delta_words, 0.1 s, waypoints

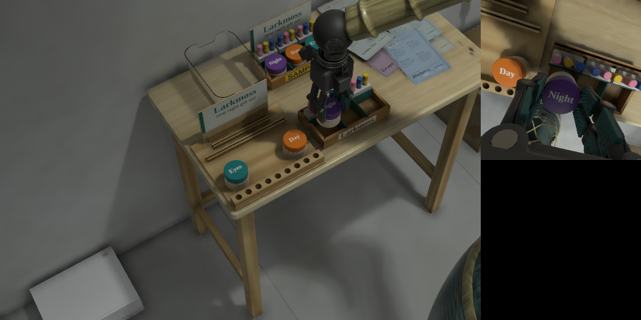R 126 1215 1012, 0 100 0, 86 0 51, 52. Camera 1324, -5 81 58, 100 6 0

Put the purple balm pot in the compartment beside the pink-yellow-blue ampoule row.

R left 1 down 11 near 1 tipaway 0 close 6
